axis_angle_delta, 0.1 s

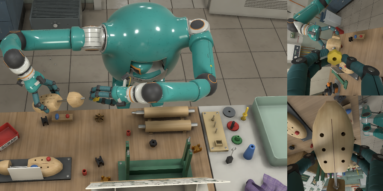R 351 -433 204, 19 43 -88, -91 41 0, 69, tips 0 -45 145, 12 43 146, -12 39 146. L 435 -256 299, -39 -80 -46, -7 52 -85, 26, tips 0 22 146, 12 -22 146, -12 -19 146. Base. Camera 1357 -287 1408, -63 14 -77, 17 98 5

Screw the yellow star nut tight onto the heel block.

right position: 0.0 0.0 0.1; rotation: 0.43 -0.90 0.08 0.1; gripper: 5.4; thumb: 0.0 3.1 -0.6; index: 0.0 -2.5 -0.4; middle: 0.0 -2.5 -0.5
left position: -0.5 -1.3 -0.6; rotation: -0.25 -0.41 0.88 0.1; gripper: 1.0; thumb: 0.0 -0.7 -0.2; index: 0.0 0.5 -0.1; middle: 0.0 0.4 -0.1
base: 0.0 0.0 0.0
